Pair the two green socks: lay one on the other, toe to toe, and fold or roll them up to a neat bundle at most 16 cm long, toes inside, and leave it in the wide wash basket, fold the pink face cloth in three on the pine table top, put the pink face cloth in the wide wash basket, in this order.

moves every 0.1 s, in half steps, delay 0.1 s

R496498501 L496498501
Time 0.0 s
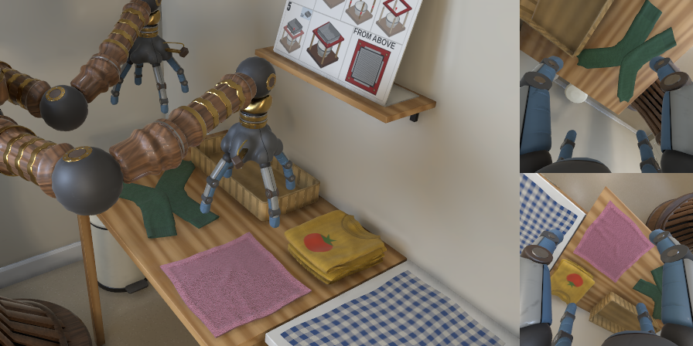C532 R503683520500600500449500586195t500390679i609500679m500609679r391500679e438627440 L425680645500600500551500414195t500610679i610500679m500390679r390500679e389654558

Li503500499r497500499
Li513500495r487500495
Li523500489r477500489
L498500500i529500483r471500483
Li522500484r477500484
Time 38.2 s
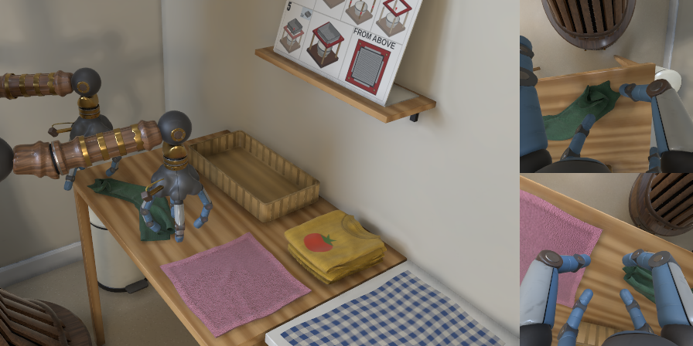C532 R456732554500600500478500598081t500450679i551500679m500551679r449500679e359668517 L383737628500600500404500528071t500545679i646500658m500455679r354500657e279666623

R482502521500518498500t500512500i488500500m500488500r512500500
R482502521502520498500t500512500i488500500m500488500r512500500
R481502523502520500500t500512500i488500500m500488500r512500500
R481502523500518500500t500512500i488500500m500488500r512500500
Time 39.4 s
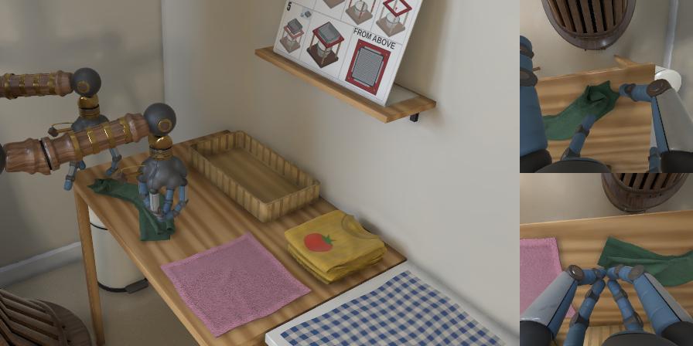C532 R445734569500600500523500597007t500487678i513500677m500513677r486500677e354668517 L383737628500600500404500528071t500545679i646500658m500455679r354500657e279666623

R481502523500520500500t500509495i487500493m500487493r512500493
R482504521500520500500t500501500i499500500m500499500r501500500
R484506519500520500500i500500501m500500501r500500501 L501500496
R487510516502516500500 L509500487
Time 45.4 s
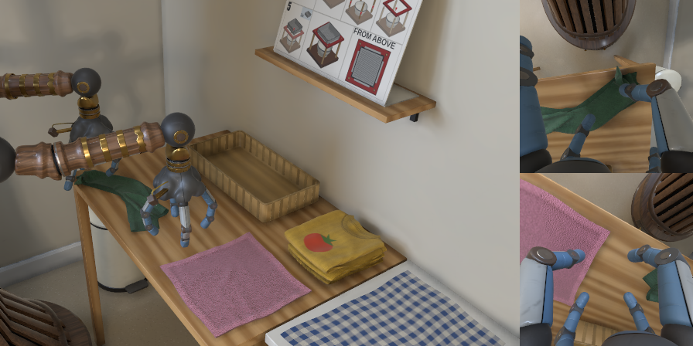C532 R459731551500600500468500595110t500435679i564500678m500565678r435500679e360668517 L383737628500600500404500528071t500545679i646500658m500455679r354500657e279667623

hold
hold
Rt500496501i507500502m500504501r493500502
Rt500484503i531500502m500516503r471500502
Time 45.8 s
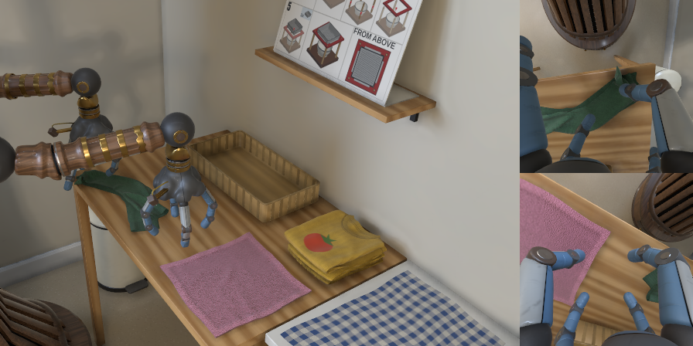C532 R459731551500600500468500595110t500435679i564500678m500565678r435500679e360668517 L383737628500600500404500528071t500545679i646500658m500455679r354500657e279667623

Rt500470503i559500492m500531503r446500494
Rt500463499i562500484m500537499r437500483
Rt500473497i542500484m500528497
Rt500487497i524500485m500515497r477500487
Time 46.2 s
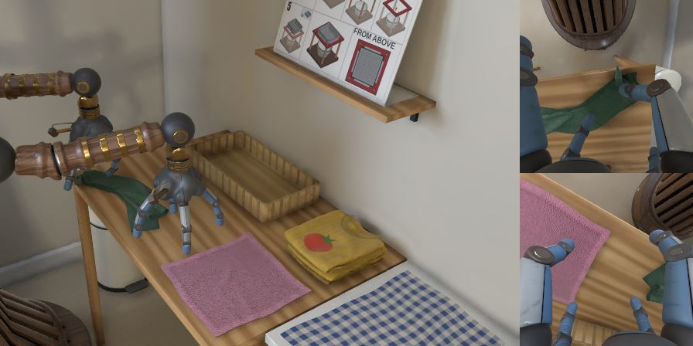C532 R459731551500600500468500595170t500404682i620500674m500595682r383500675e360668517 L383737628500600500404500528071t500545679i646500658m500455679r354500657e279667623

Rt500495499i513500490r487500490
Rr491500492
Rt500502500m500499500r494500495 Lt500499500m500501500
R498498502t500512500m500493500 Lt500495500m500505500
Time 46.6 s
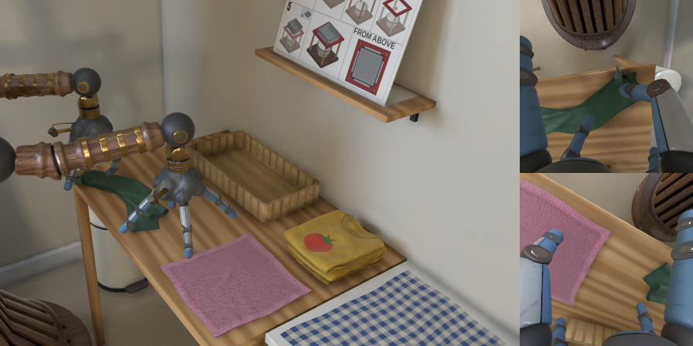C532 R459731551500600500468500595195t500390679i645500658m500609679r357500660e360668517 L383737628500600500404500528071t500545679i646500658m500455679r354500657e279667623

R495498503500498500500t500512500m500488500 L496498499500502500500m500505500
R495500505500496500500t500510499m500489499 L494498499500504500500t500495500m500505500
R495500507t500506499m500489499 L494498499500506500500t500495498i499500501m500508497r502500502
R494500509500496500500t500505500m500489500 L492498499500508500500t500499500i501500500m500501500r500500501
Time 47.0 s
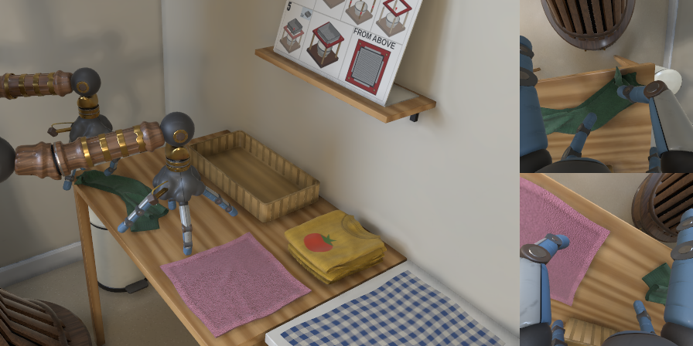C532 R458731551500600500467500594175t500403679i646500658m500597679r354500657e360668517 L383737628500600500404500530061t500540679i646500658m500459679r354500657e279667623

R492498511t500505500m500487500 L492498499500508500500t500496499i499500501m500506498r501500501
R491500513500496498500t500506500m500487500 L492496500500508500500t500490497i494500505m500514495r506500505
R491500515500494498500t500508500m500488500 L492496500500508500500t500501501i500500499m500498501r499500499
R491500517500494500500t500508500m500487500 L490498498500508500500r497500497
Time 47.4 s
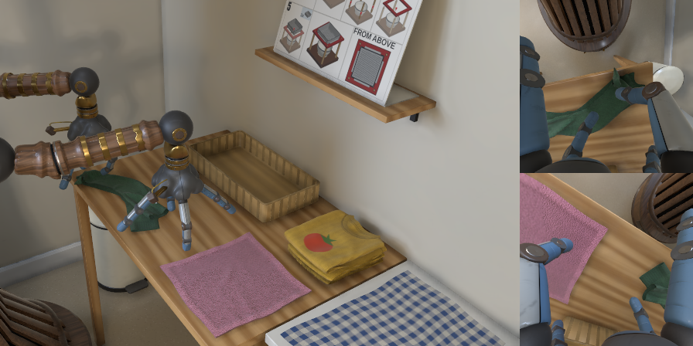C532 R457731554500600500464500593152t500411679i646500658m500582679r354500657e360668517 L382736627500600500406500535047t500534677i642500661m500468676r358500662e278666623

R489500516500494500500t500508500m500488500 L492498499500508500500i507500494r492500493
R488500518500494500500t500508500m500488500 L492496499500508498500r495500496
R488500520500492500500t500508500m500488500 L492496499500508498500i504500497r495500496
R488500520500492500500t500509500m500488500 L492496499500508500500i502500498r499500499
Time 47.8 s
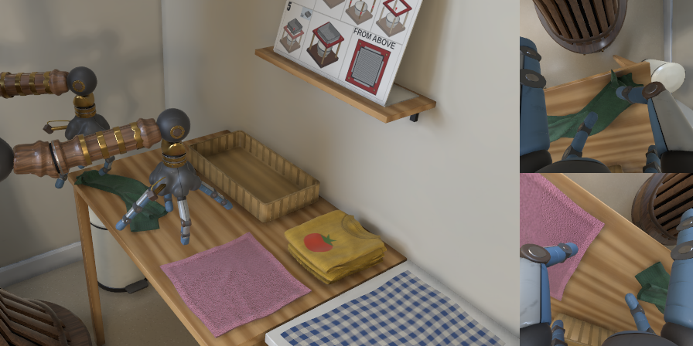C532 R455732558500600500460500591127t500421679i646500658m500568679r354500657e359668517 L380736627500600500409500541057t500538679i644500660m500462679r355500659e276666624

R486502522500492500500t500508500m500488500 L492496499500508500500
R488502522500492500500t500511500m500488500 L492498499500508500500r499500499
R488500522500490500500t500512500m500488500 L492498499500508500500i501500499
R488500522500490500500t500512500m500488500 L492496499500508500500
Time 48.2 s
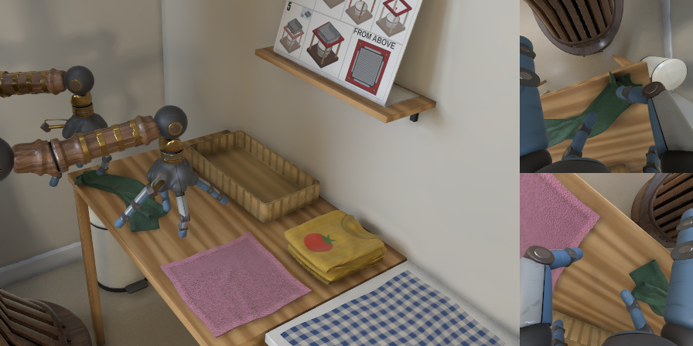C532 R453732562500600500454500589101t500432679i646500658m500553679r354500657e359668517 L379736627500600500412500547057t500539679i645500658m500461679r356500659e274666624

R486500522500492500500t500512500m500495500 L492496499500508500500
R486500522500492500500t500512500m500495500 L492496499500508500500
R486502522500492500500t500512500 L492498499500508500500
R487502524502492500500t500501499m500497499 L492498499500508500500
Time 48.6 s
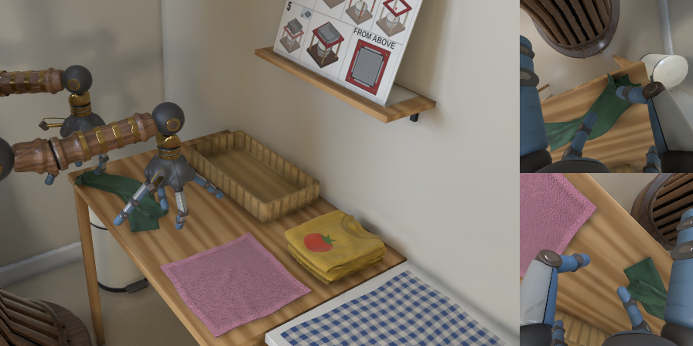C532 R450732567500600499448501585075t500449679i646500658m500543679r354500657e359668517 L377735627500600500415500552057t500539679i646500658m500461679r355500659e273665625

R487500524502492500500t500509497i498500502m500484495r504500503 L492496499500508500500
R488500522500492500500t500504500i500499500m500500501r499500500 L492496499500508500500
R488500520500490500500t500502501i500500499m500504501r499500499 L492498499500508500500
R488500522500490498500t500500501m500508502 L492498499500508500500
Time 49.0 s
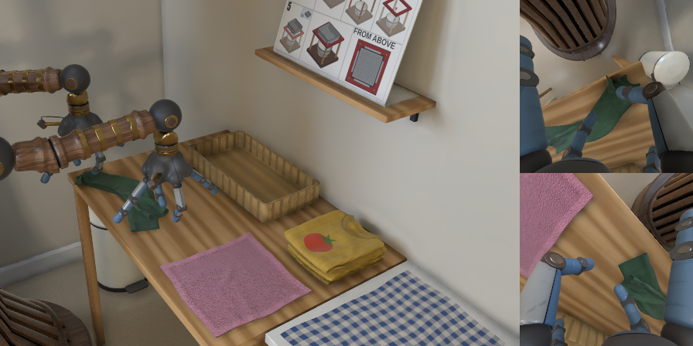C532 R448733573500600500443500582056t500458677i645500658m500534677r356500659e359668518 L376734627500600500418500557057t500539679i646500658m500461679r355500659e272665626

R486502522500492498500t500501501i502500498 L490496498500508500500
R486502522500492500500t500502500 L490496498500508500500
R488500522500492500500 L493496497500510500500
R488500522500492500500 L494496497500508500500
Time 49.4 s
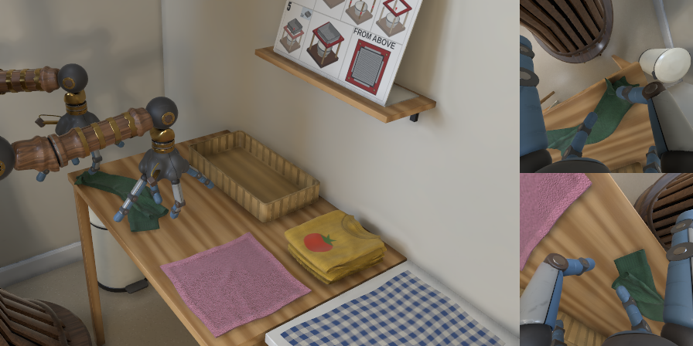C532 R445734578500600500437501578064t500458679i643500660m500541679r354500658e359668518 L374734627500600500422500562057t500539679i646500658m500461679r355500659e270665626

R488500522502492500500 L492498499500508500500
R488500522502492500500 L492498499500508500500
R488500522500492500500 L492496499500508500500
R488502522500492500500 L492496499500508500500
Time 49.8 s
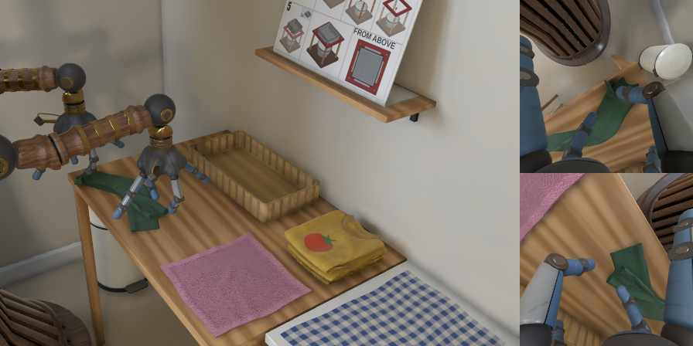C532 R443734583500600500432500574063t500459679i644500659m500542679r354500658e360668519 L373734626500600500426500567057t500539679i646500658m500461679r355500659e269664627

R488502520500492500500 L492498499500508500500
R488500518500492500500 L492498499500508500500
R489500516500492500500 L493496497500508500500
R489500514502494500500 L493496497500508500500e496496511
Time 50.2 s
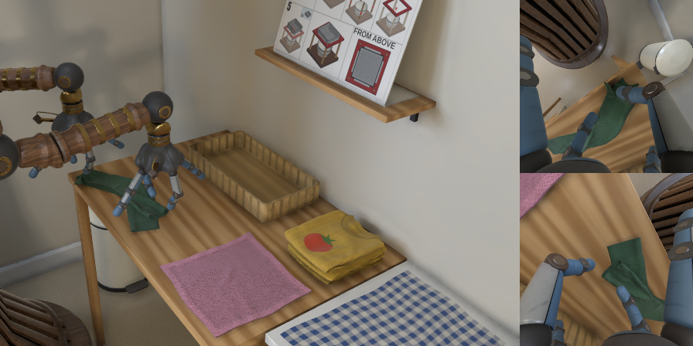C532 R440734587500600499428501569063t500459679i644500659m500542679r354500658e361668520 L372733626500600500430500572057t500539679i646500658m500461679r355500659e268664628

R491500513502494500500 L492496499500508500500e496496511
R493500513 L492498499500508500500
R494500511500496500500 L492498499500508500500
R494500509 L494496497500508500500
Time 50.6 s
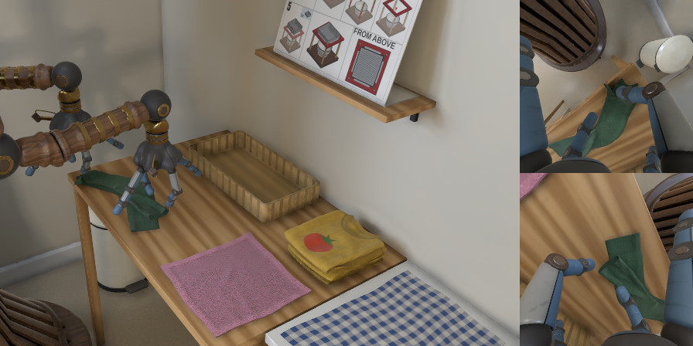C532 R439735591500600500425500566063t500459679i644500659m500542679r354500658e362667520 L370733626500600500435500576057t500539679i646500658m500461679r355500659e266663630

R495500507500496500500 L494496497500506500500
R495498505 L494498497500504500500
R495498503 L496498499500504500500
hold
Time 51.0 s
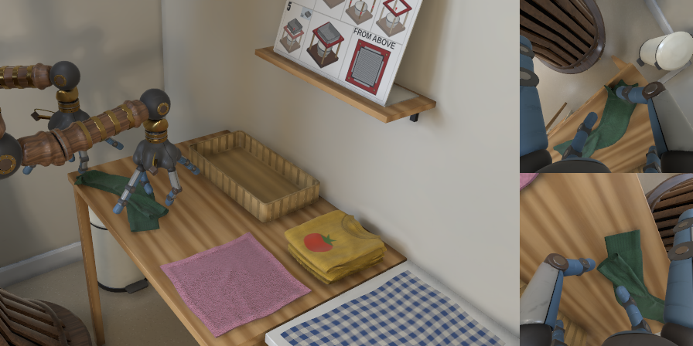C532 R438735592500600500423500564063t500459679i644500659m500542679r354500658e362667521 L369732626500600500439500579057t500539679i646500658m500461679r355500659e265663630

R498500502 L498500498
L498500498
hold
Ri502500498m500499500 Lt500498500m500501500r499500498
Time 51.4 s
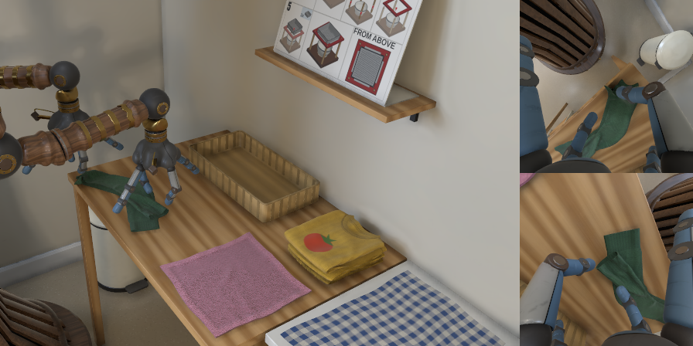C532 R437735593500600500423500564063t500459679i644500659m500542679r354500658e362667521 L369732626500600500440500580057t500539679i646500658m500461679r355500659e265663630

R500510502t500504500m500495500 L500512498t500494500m500505500
R499528506500502498500 L504530499
R498542510500504498500t500504500i502500498m500495500 L506544499t500494500m500505500
R498548512500504500500t500504500m500495500 L508550500t500494500m500505500
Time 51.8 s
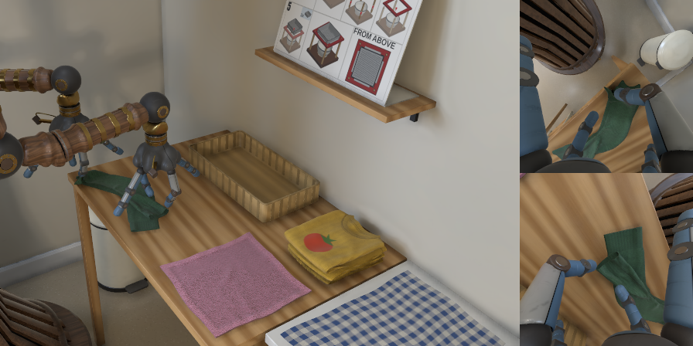C532 R437739594501600500424501565055t500462679i644500660m500537679r354500657e363667521 L370737626500600500440500580048t500533679i646500657m500465679r359500662e266663630

R498542510500504500500t500504500m500495500 L506546499t500494500m500505500
R497532506t500504500m500495500 L504536499500500498500t500494500m500505500
R498520502t500504500m500495500 L500522498t500494500m500505500
R498510500t500504500m500495500 L498512500t500494500m500505500
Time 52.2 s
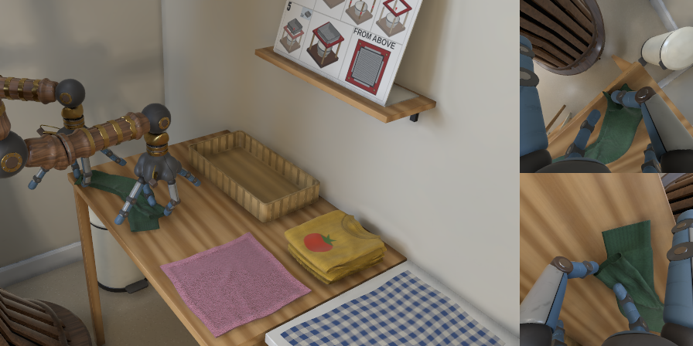C532 R437748596500600499426501567045t500467679i643500660m500532679r354500657e365667522 L371746626500600500440500580035t500526679i646500658m500471679r360500662e268664629

R496504499t500504500m500495500 L496506501t500494500m500505500
R496504501t500504500m500496500 L495502505t500494500m500505500
R493504503t500504500m500497501 L495498505t500494500m500505500
R493502503t500504500m500497501 L495498505t500494500m500506500
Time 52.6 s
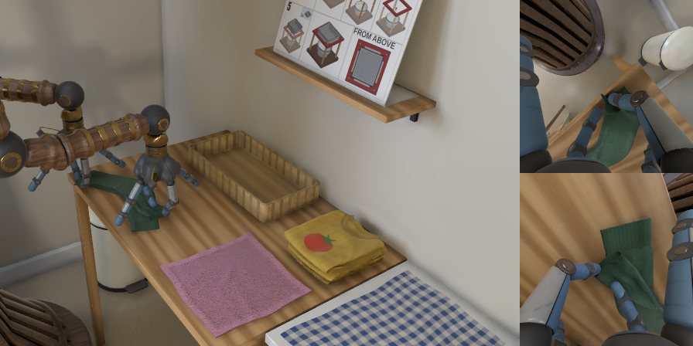C532 R437748597500600500426500567033t500472679i643500660m500525678r354500657e365667522 L371747627500600500440500580021t500518679i646500657m500477679r360500662e267664629

R491502502t500505500m500498501 L495498505t500494500m500506500
R491502504t500505500m500497501 L495498505t500494499m500506499
R491502504500500500500t500505500m500498501 L493498505t500494499m500506499
R491502504t500505500m500499502 L493500505t500494500m500506500
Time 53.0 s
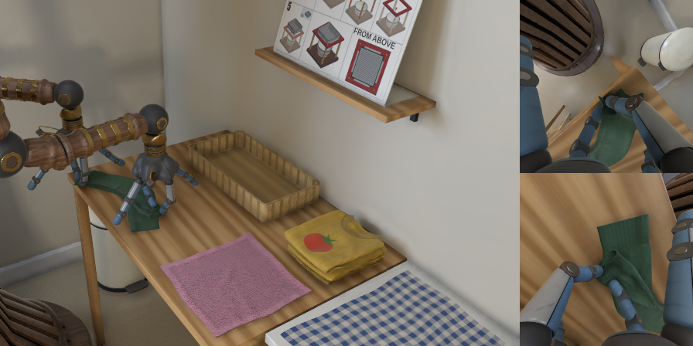C532 R435748598500600500426500567021t500478679i643500660m500518677r354500657e364667523 L370747628500600500440500580007t500510679i646500657m500484679r360500662e266663630

R491502504t500505500m500499502 L495500505t500495500m500505500
R491502504t500505500m500499502 L495500507t500494501m500505500
R491500504t500505500m500499502 L495498505m500507499
R491500504t500505500m500499502 Lm500509499
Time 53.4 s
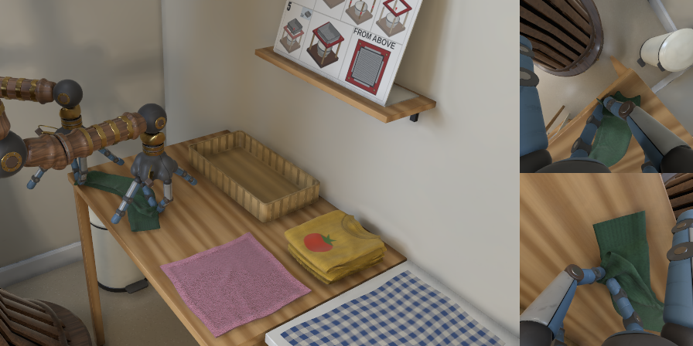C532 R434749599500600500426500567008t500484679i643500660m500512677r354500657e364667523 L369747629500600500440500580001t500506682i646500657m500485681r360500662e265663630

Rt500506500m500499502 Lt500493497m500509495
R496502499t500506500m500499502 Lt500479488i495500504m500527482r497500498
Rt500507499m500498502 Lt500466479i493500506m500542467r501500501
Rt500502498m499497501 Lt500461473i492500506m500550457r505500504
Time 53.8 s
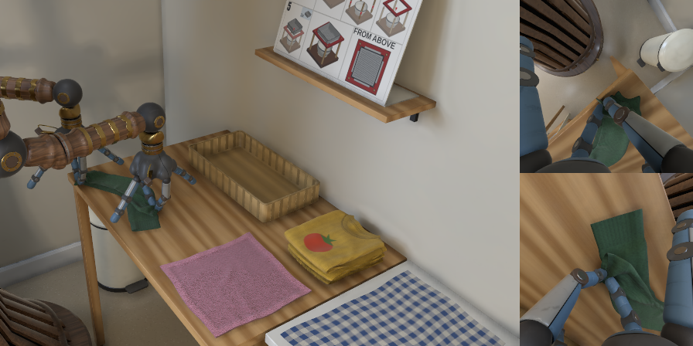C532 R433748600501600500426500567001t500488681i643500660m501509678r354500657e364667523 L368747630500600500440500580000t500505682i643500660m500486682r359500662e265663630

Rt500507497m499497499 Li492500506r508500506
Rt500520488i500500499m499480486r504500504 Li492500506r508500506
R497500495500502500500t500532479i497500503m500466472r507500506 L502490498500506500500i492500505r507500505
R495492495500504500500t500536473i493500505m500458463r508500506 L506478499500512500500i492500505r507500505
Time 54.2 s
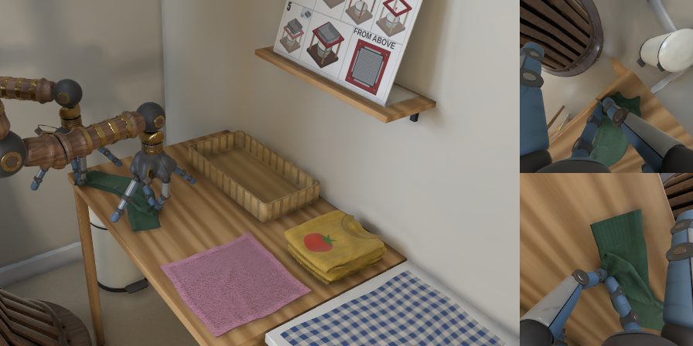C532 R433748600500600500426500567000t500489681i641500662m500509678r356500659e364667523 L368747630500600500440500580000t500504681i634500667m500486682r367500668e265663630

R495482493500506500500t500535474i493500505r508500506 L510466500500520500500i492500505
R495474493500508500500i492500506r508500506 L512456502500526500500i492500505r502500501
R496472491500508500500i492500505r508500505 L516450501500528500500i491500505
R496474491500508500500i492500505r508500505 L516450501500528500500i492500504r499500499
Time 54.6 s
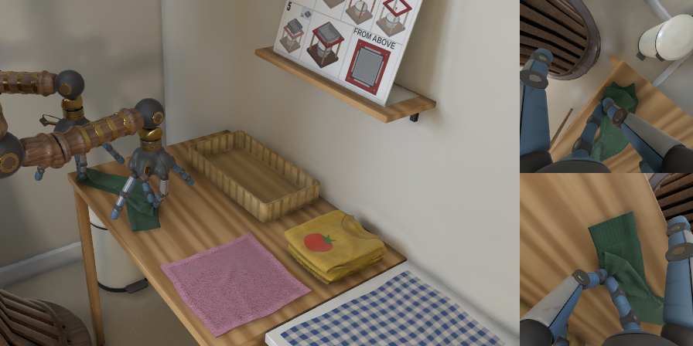C532 R433744599500600500429500571000t500490680i633500668m501508678r366500667e363667522 L371739630500600500454500589000t500504681i624500673m500486682r373500672e266663631

R497476493500508500500i495500503r508500505 L514458501502526500500i494500503r502500501
R499480496500506500500i494500503r508500505 L510468502502520500500i496500502r504500502
R499488496r509500505 L504482501500512500500r504500502
Ri495500502r508500504 L502492498r504500502
